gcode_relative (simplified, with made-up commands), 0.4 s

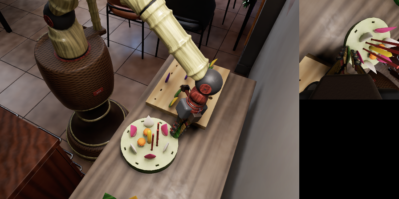R 689 79 884, -13 -27 -95, -40 -87 30, 11. Base. Camera 935 -266 1640, -46 39 -80, 66 75 -1

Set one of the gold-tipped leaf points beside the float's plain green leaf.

G91 G1 X0.4 Y0.2 Z0.3 A0.0 B0.0 C0.0 S17.6
